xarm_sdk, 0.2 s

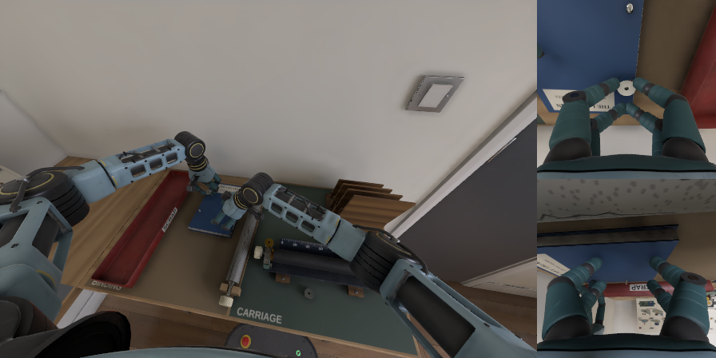R 437 219 45, 6 59 -81, -99 11 0, 60, tips 19 -39 131, 19 37 131, -19 38 131, -19 -38 131. L 540 312 37, 8 0 -100, 2 100 0, 15, tips 20 15 130, 19 -16 130, -19 -6 126, -19 5 126. Base. Camera 126 13 588, 67 11 -73, 16 -99 0
right.set_servo_cartesian([436.7, 218.5, 45.1, 180.0, 36.4, -96.3])
right.set_gripper_position(459)
right.move_thumb(18.8, -39.2, 130.8)
right.move_index(18.6, 37.3, 130.9)
right.move_middle(-18.6, 38.0, 130.8)
right.move_ring(-18.6, -38.0, 131.0)
left.set_servo_cartesian([540.5, 312.4, 37.3, 179.8, 4.4, 179.1])
left.set_gripper_position(118)
left.move_thumb(19.8, 15.5, 129.5)
left.move_index(18.6, -16.2, 129.8)
left.move_middle(-18.6, -5.5, 126.1)
left.move_ring(-18.6, 5.0, 126.1)
base.move(0.0, 0.0, 0.0)

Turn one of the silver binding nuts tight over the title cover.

right.set_servo_cartesian([437.2, 218.0, 33.5, 179.9, 36.1, -96.3])
right.set_gripper_position(463)
right.move_thumb(19.8, -36.2, 131.8)
right.move_index(18.6, 39.9, 132.4)
right.move_middle(-18.6, 37.6, 130.8)
right.move_ring(-18.6, -37.6, 131.0)
left.set_servo_cartesian([546.3, 313.0, 37.6, 179.9, 4.7, 179.2])
left.set_gripper_position(123)
left.move_thumb(19.8, 17.5, 129.5)
left.move_index(18.6, -18.3, 129.8)
left.move_middle(-18.6, -7.6, 126.2)
left.move_ring(-18.6, 7.1, 126.1)
base.move(0.1, -0.1, 0.0)
